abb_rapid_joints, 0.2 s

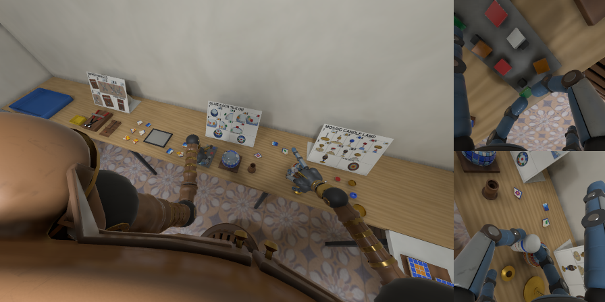R joints -77 -49 52 125 28 -42 101, 571 -228 253, 65 37 -67, 50 -87 0, 26, tips 0 -22 178, 127 0 173, 0 23 179, -116 0 177. L joints -25 6 46 87 -4 -91 72, 551 381 28, 0 0 -100, 4 -100 0, 15, tips 0 17 163, 135 0 166, 0 -17 163, -133 0 168. Torso joints 610. Base. Head 18 57. Camera 101 20 1040, 51 17 -84, 31 -95 0
T_ROB_R: MoveAbsJ [-77.2,-49.1,52.1,125.4,28.2,-42.2,101.1], vmax, fine, tool0;
T_ROB_R: g_MoveTo 26.0;
T_ROB_R: Set_thumb [0.0,-22.2,178.3];
T_ROB_R: Set_index [126.6,-0.1,172.6];
T_ROB_R: Set_middle [-0.4,23.3,178.6];
T_ROB_R: Set_ring [-115.6,-0.1,176.9];
T_ROB_L: MoveAbsJ [-24.9,5.7,45.8,87.1,-4.0,-90.7,71.5], vmax, fine, tool0;
T_ROB_L: g_MoveTo 15.3;
T_ROB_L: Set_thumb [0.0,17.5,163.2];
T_ROB_L: Set_index [135.1,0.0,166.5];
T_ROB_L: Set_middle [-0.1,-17.4,162.9];
T_ROB_L: Set_ring [-133.4,0.0,167.9];
Set_torso [609.5];
Set_base [0.0,0.0,0.0];
Set_head [17.9,57.3];

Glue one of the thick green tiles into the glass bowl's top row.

T_ROB_R: g_MoveTo 11.4;
T_ROB_R: Set_thumb [0.0,-12.7,173.3];
T_ROB_R: Set_index [130.0,-0.1,170.2];
T_ROB_R: Set_middle [-0.4,9.2,171.1];
T_ROB_R: Set_ring [-115.5,-0.1,176.9];
T_ROB_L: MoveAbsJ [-24.4,6.7,46.1,89.6,-2.1,-95.0,71.5], vmax, fine, tool0;
T_ROB_L: g_MoveTo 0.4;
T_ROB_L: Set_thumb [0.0,15.5,162.0];
T_ROB_L: Set_index [134.2,0.0,167.2];
T_ROB_L: Set_middle [-0.1,-14.4,160.8];
T_ROB_L: Set_ring [-137.9,0.0,164.2];
Set_head [17.8,57.3];
